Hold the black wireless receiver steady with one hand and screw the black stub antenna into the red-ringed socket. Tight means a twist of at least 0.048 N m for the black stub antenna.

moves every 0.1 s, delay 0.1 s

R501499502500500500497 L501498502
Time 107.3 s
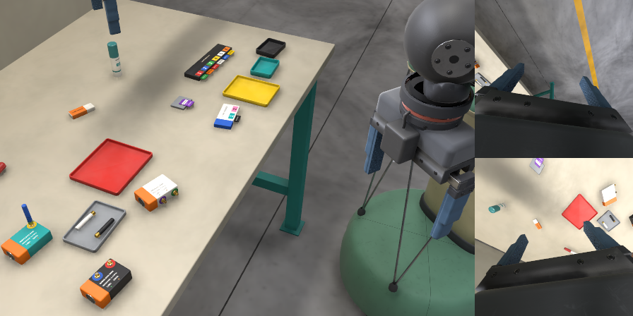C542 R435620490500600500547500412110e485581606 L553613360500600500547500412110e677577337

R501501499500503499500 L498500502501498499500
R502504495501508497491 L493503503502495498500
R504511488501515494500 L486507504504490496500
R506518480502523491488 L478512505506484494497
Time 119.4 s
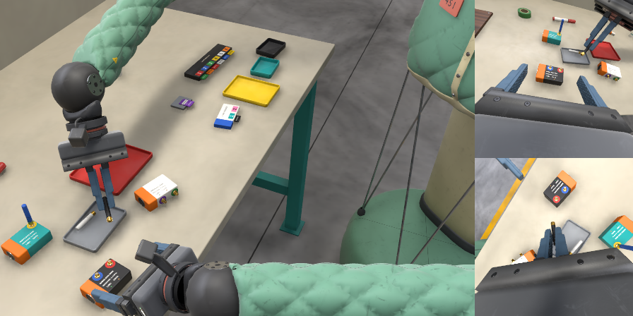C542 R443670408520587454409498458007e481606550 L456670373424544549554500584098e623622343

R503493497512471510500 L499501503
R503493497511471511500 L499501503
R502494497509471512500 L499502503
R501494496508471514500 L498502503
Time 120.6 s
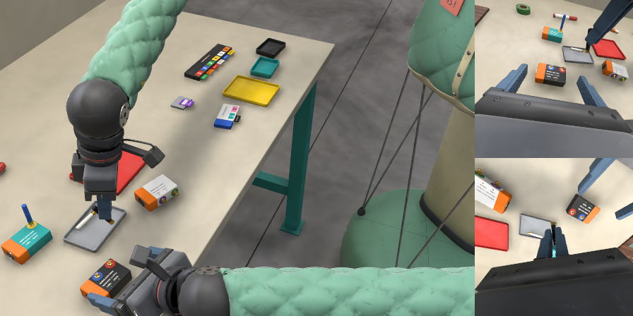C542 R445665399486599494520497402007e490590524 L453675375424544549554500584098e620625345

R501496490493471514500 L499502502
R502497489492471513500 L499501502
R503497488490470512500e494513512 L499501502
R503498488489472510500e494517513 L499500502
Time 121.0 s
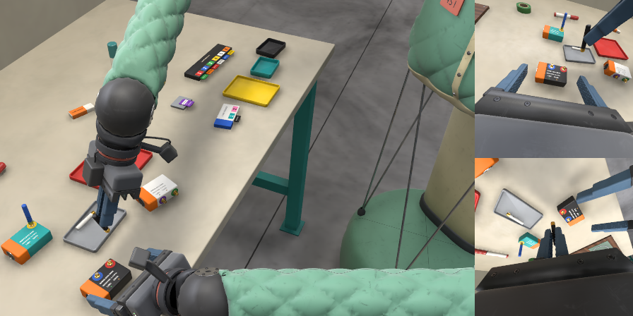C542 R445664394472593476561498421007e488589530 L452676375424544548553500585098e619626345

R504498489489473509500 L499500503
R505499491490476508500 L500500502
R503500494492482506500 L500500502
R503502495495487504500
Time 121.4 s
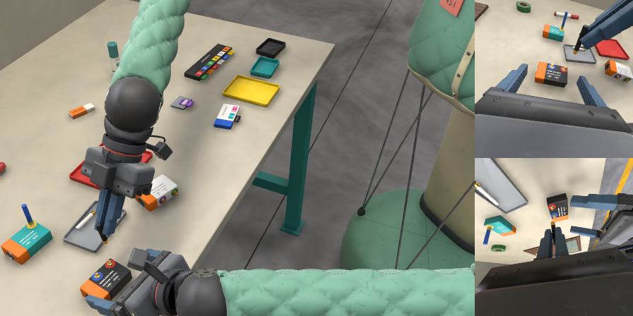C542 R447664389474584452587499451007e485594539 L452677376424544548553500585098e619627345

R502501498497493503500
R501501500498497501500
R501499501499499500500
hold
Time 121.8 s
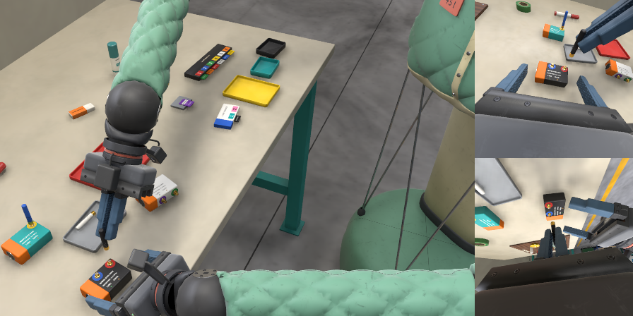C542 R447666387477580444593500462007e484598541 L451677376424544548553500584098e618627346

hold
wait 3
R500498501
hold
hold
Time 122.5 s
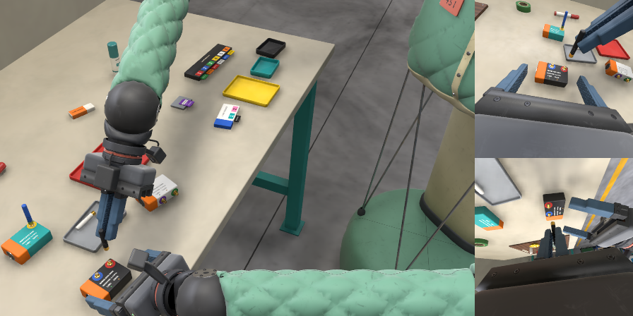C542 R447666387478580444593500463007e484598541 L451677376424544548553500584098e618627346

L500498502
hold
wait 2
R501499502 L499502503499500500497
R501501502 L496506504499500500494
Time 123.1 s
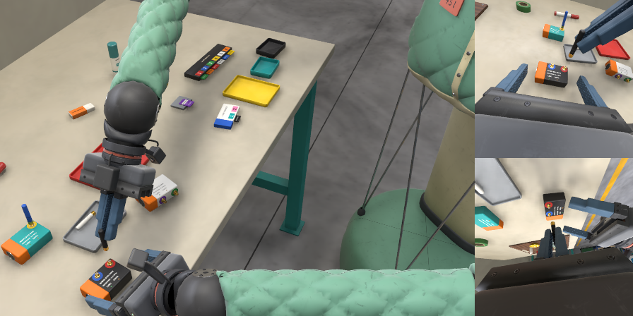C542 R447666387478580444593500463007e484598541 L451677376424544548553500585098e618627346

R500505503499500500500 L493511506
R500507503 L491513507
R500508503498500501500 L491512507
R501508503 L493509507
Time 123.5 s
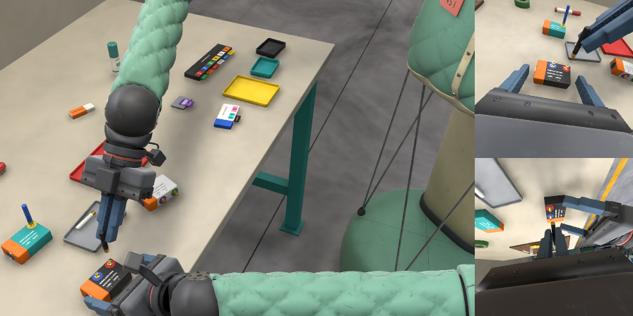C542 R447668388478579444593500463007e483599542 L448682378424544548554500584092e615630348

R501506503 L495505505
R501503502 L497501504
L499499503
L500499502
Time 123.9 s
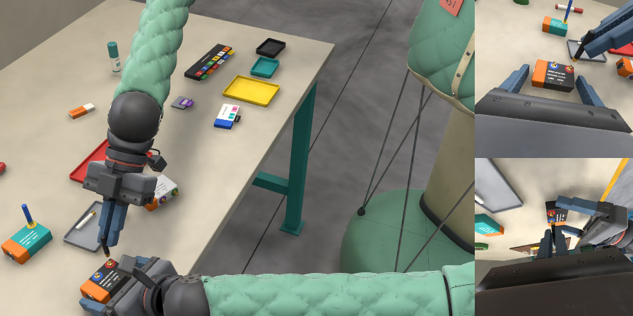C542 R447671388477578443593500463007e483601543 L446686379424544548553500584092e612633350

L500498501500499500460
L500498502500499500460e490505506
L501498502499500500460e490505506
L501498502499500500490e491506506
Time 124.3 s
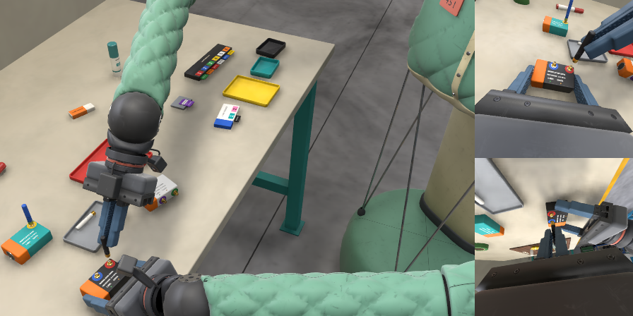C542 R447671388477579443593500463007e483601543 L445686379424544547553500585075e612632350

L500498501500500500490e492506506
L500498501500500500490
hold
hold
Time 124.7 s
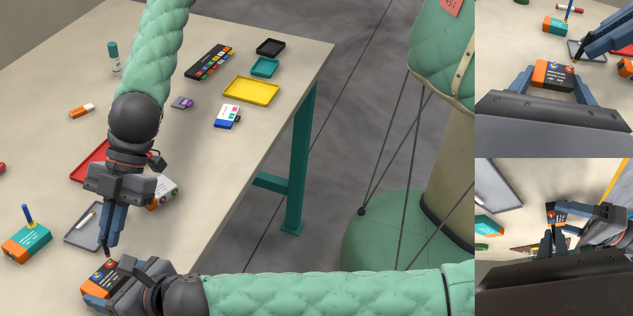C542 R447672388477579443593500463007e483601543 L445686380424544547553500585074e612632349

hold
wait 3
R501500502
R501501502499499500500
R501502502
